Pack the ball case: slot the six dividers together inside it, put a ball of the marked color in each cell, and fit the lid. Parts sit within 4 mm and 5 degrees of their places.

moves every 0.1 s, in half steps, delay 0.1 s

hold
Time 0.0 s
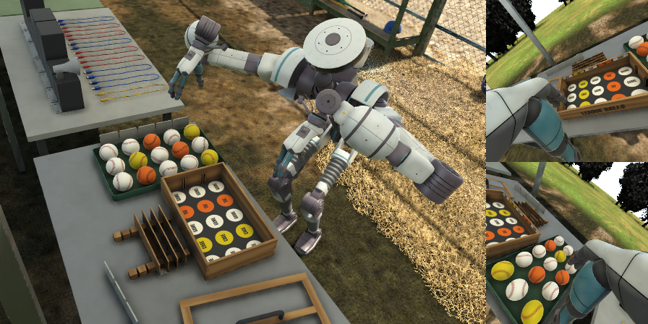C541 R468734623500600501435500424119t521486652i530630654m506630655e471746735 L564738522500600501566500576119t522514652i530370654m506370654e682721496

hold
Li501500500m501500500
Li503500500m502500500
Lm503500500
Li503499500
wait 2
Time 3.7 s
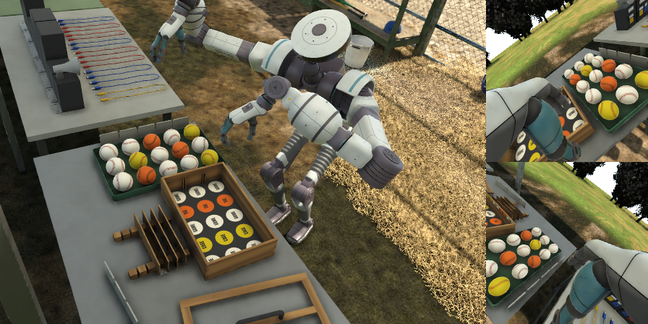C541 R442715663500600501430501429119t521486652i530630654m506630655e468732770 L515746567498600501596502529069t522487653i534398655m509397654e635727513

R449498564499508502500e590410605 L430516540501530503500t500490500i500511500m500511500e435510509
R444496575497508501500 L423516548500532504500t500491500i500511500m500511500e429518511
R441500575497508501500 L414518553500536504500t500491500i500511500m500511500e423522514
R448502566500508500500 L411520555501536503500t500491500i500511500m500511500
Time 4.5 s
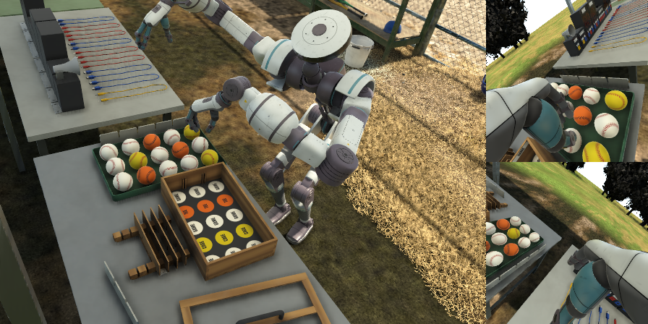C541 R426715683500600500425500434119t521486652i530630654m506630655e489714791 L480753588497600503597504477020t522464653i534422655m509424655e600734522

L414518553500536504500t500493498i499507498m500505498e418520541
L414518554503536504500t500499500i500502500m500502500e415520546
L414518554501536503500t500496500i500501500
L414518554501536503500
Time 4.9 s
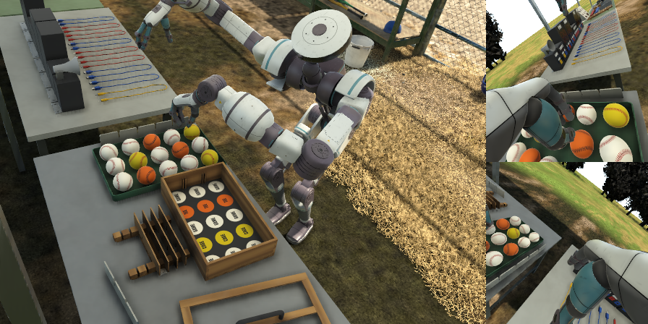C541 R426715683500600501425500434119t521486652i530630654m506630655e489714791 L461757600496600505587506452014t522461653i534426655m509426654e581738533

L414516554500536504500t500494499i500503499m500503499
L414518553500536504500t499500500i500499500m501500500e415512573
L416520554501536503500t499500500i500499500m500499500e417492579
L415518555501536503500e419464582
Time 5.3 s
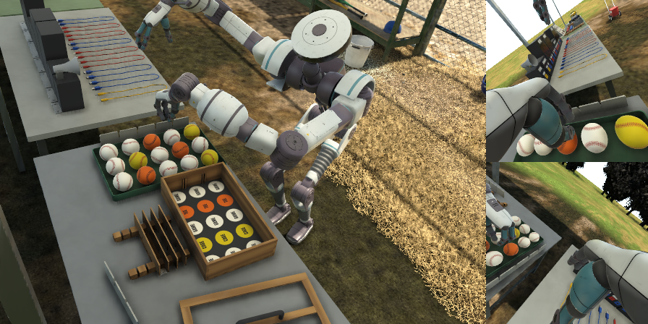C541 R426715683500600501425500434119t521486652i530630654m506630655e489714791 L442760612496600507571507430011t521458653i534426654m509427654e561739549

L419518553500536504500e425450585
L430514545498534504500e435450588
L444516534498528504500e445464582
L457524527501518503500e459480567
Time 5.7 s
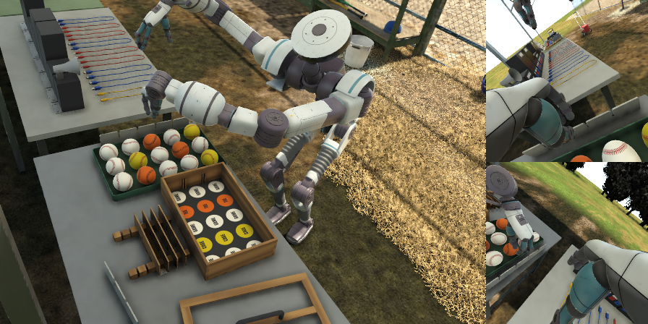C541 R425715683500600500425500434119t521486652i530630654m506630655e489714791 L427764622497600507551508414012t521458653i534426654m509425654e546730569

L468534518501510503500e474492545
L481540511e485502524
L491536504e496510507
L497520501
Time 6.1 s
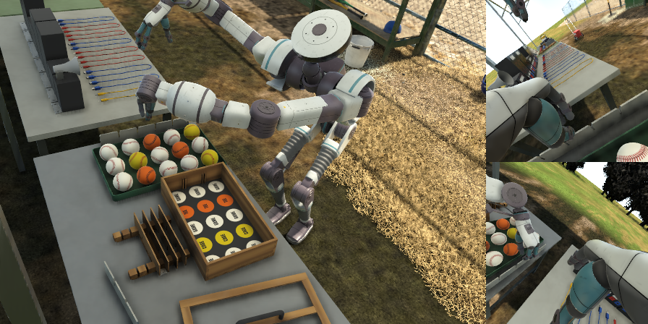C541 R426715683500600500425500434119t521486652i530630654m506630655e489714791 L422772625496600508547509412012t521458653i534426654m509425654e542730576

hold
hold
hold
L497518501500498500500t500503500i500497500m500497500
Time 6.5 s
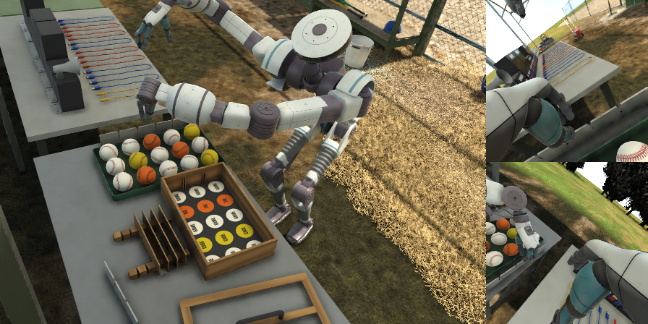C541 R426715683500600500425500434119t521486652i530630654m506630655e489714791 L422773625496600508547509412012t521458653i534426654m509425654e542730575

L494536499498496499500
L494544499
L496540500500498500500
L499538502
